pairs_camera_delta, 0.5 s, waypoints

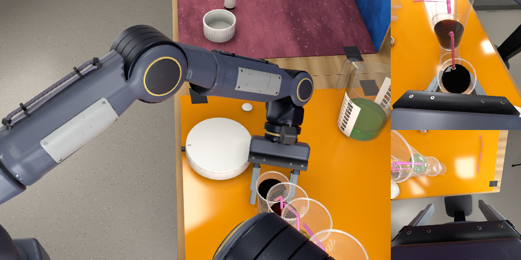R 55 232 452, 2 61 79, 4 79 -61, 110. L 148 138 857, -13 98 14, -98 -15 14, 57. Camera 1575, -2 -61 -79

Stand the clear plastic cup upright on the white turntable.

R: rotation rx=+0.1 ry=+0.0 rz=+0.0 | L: position x=-1 y=-37 z=+26 rotation rx=-0.1 ry=-5.6 rz=-7.0 grip=-1
